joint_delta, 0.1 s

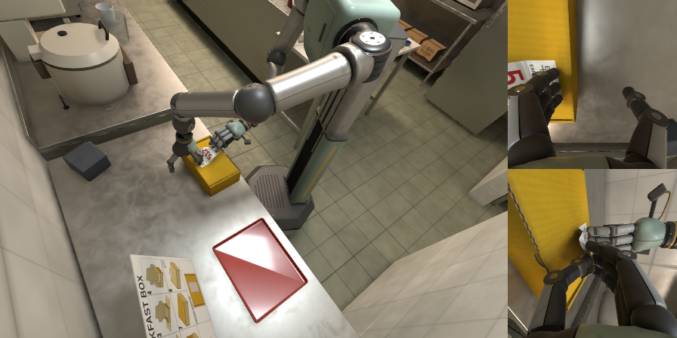R joints 14 13 -82 88 42 -23 21, 472 137 924, 81 47 -35, 30 17 94, 0, tips 0 -9 145, 23 -1 144, 0 5 146, -23 3 146. L joints 79 24 -115 68 -59 -3 -14, 600 211 899, 6 4 -100, 86 50 7, 96, tips 0 58 145, 23 -56 147, 0 -57 147, -23 -56 147. Torso joints 910. Base. Camera 527 842 1780, -20 -55 -81, -98 13 15

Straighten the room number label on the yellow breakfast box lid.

R499502499507502498497500t500499500i500501500m500501500r500501500 L494499495506510476510497t500500500i500500500m500502501r500501501 B500500500
